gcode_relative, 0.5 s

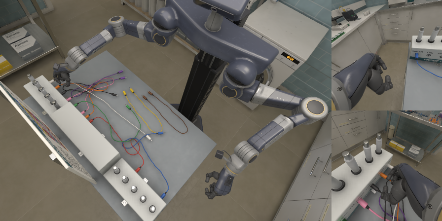R 568 -494 79, 38 21 -90, 25 -96 -12, 9, tips 18 30 107, 18 65 108, 6 43 74, -10 40 66, -21 39 59. L 437 401 130, 24 -34 -91, -82 -58 0, 10, tips 17 -29 106, 18 -64 108, 7 -44 74, -10 -40 66, -21 -39 60. Base. Camera 685 279 982, -40 -26 -88, -68 73 10

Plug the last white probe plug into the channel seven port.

T1 G91 G1 X-25.1 Y111.5 Z0.2 A-1.7 B-0.7 C19.1 S9.6
